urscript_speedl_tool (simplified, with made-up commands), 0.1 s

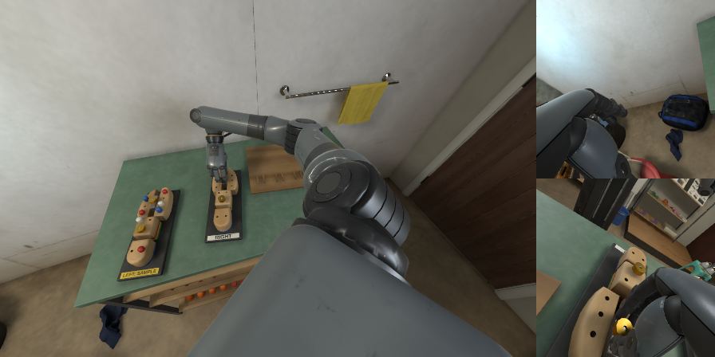R -180 551 480, 1 100 1, -1 1 -100, 19, tips 17 27 123, 25 62 125, 6 64 125, -13 40 67. L -559 272 -204, 0 100 0, 79 0 -61, 96, tips 17 13 122, 29 -106 123, 6 -107 125, -18 -107 121. Base. Head -52 50. Camera 628, 0 77 64, 100 0 0

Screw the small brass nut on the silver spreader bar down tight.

right: speedl(in_tool([0.000, 0.000, 0.000, -0.01, -0.02, 1.92]), a=5)
right: rq_move(250)
right: set_thumb([0.000, 0.033, -0.012])
right: set_index([-0.005, -0.022, -0.010])
right: set_middle([0.000, -0.019, -0.012])
right: set_ring([0.000, 0.000, 0.000])
left: speedl(in_tool([0.000, 0.000, 0.000, 0.00, 0.00, 0.00]), a=5)
left: rq_move(0)
left: set_thumb([0.000, 0.000, 0.000])
left: set_index([0.000, 0.000, 0.000])
left: set_middle([0.000, 0.000, 0.000])
left: set_ring([0.000, 0.000, 0.000])
set_base([0.000, 0.000, 0.00])
set_head([0.00, 0.00])
